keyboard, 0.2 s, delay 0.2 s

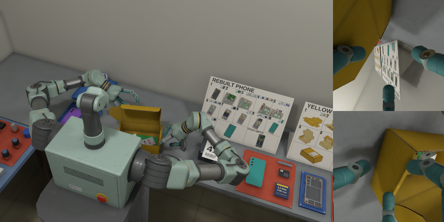R 72 1277 1079, -55 81 19, -77 -58 27, 53, tips 0 -34 146, 30 18 146, -30 17 147. L -107 1218 1244, 82 50 -28, -25 75 62, 67, tips 0 42 147, 35 -21 147, -36 -21 146. Base. Camera 2151, 4 71 71, 100 -6 0

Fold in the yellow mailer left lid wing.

R> x2 L> a1
